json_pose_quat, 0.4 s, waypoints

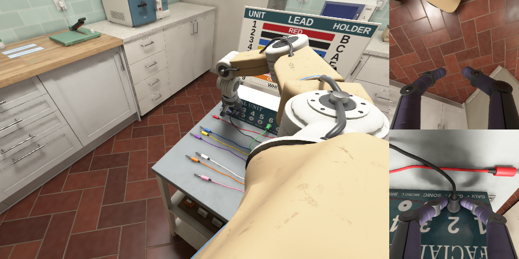R 302 -730 45, -1 -46 -89, 100 -2 0, 19, tips 0 -18 146, 0 18 146. L 325 294 188, 8 5 -100, -51 86 0, 25, tips 0 21 146, 0 -20 147. Base. Head -55 44. Camera 66 -69 591, 41 -59 -70, -82 -57 0
{"right": {"position": [0.302, -0.730, 0.045], "rotation": [0.164, 0.693, 0.682, -0.167], "gripper": 0.019, "thumb": [0.000, -0.018, 0.146], "index": [0.000, 0.018, 0.146]}, "left": {"position": [0.325, 0.294, 0.188], "rotation": [0.044, -0.263, 0.964, 0.014], "gripper": 0.025, "thumb": [0.000, 0.021, 0.146], "index": [0.000, -0.020, 0.147]}, "base": [0.000, 0.000, 0.000], "head": [-0.959, 0.767]}

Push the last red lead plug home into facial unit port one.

{"right": {"position": [0.302, -0.726, 0.073], "rotation": [0.179, 0.622, 0.747, -0.150], "gripper": 0.025, "thumb": [0.000, -0.021, 0.146], "index": [0.000, 0.021, 0.146]}, "head": [-0.958, 0.767]}
